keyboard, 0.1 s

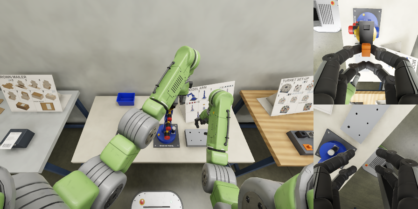R 270 683 359, 0 100 -1, 63 0 -78, 38, tips 18 -27 146, 18 27 147, -18 26 147, -18 -27 146. L 109 538 439, -1 100 1, 0 -1 100, 8, tips 18 12 146, 18 -12 146, -18 -4 145, -18 6 145. Base. Head 0 52. Camera 983, 0 79 61, 100 0 0

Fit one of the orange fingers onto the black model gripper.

L> x8 thumb 0 2 1 index 0 -4 3 middle 0 -3 3 ring 0 3 3
